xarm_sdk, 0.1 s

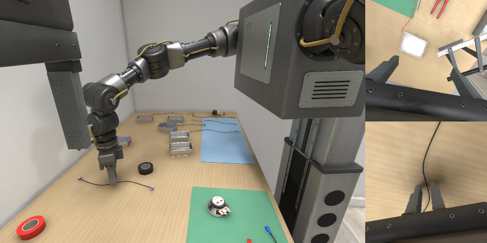R 582 1 24, 0 0 -100, 25 -97 0, 19. L 448 427 354, 0 0 -100, 0 100 0, 110. Base. Camera 346 537 433, -2 -93 -36, -100 3 -3
right.set_servo_cartesian([581.8, 0.7, 23.5, -179.8, -0.2, 14.5])
right.set_gripper_position(143)
left.set_servo_cartesian([448.1, 426.7, 354.0, -180.0, 0.0, 180.0])
left.set_gripper_position(850)
base.move(0.0, 0.0, 0.0)

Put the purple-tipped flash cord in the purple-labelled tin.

right.set_servo_cartesian([581.9, 1.0, 18.5, -179.8, -0.3, 14.5])
left.set_servo_cartesian([448.0, 426.5, 354.1, -180.0, 0.0, 180.0])
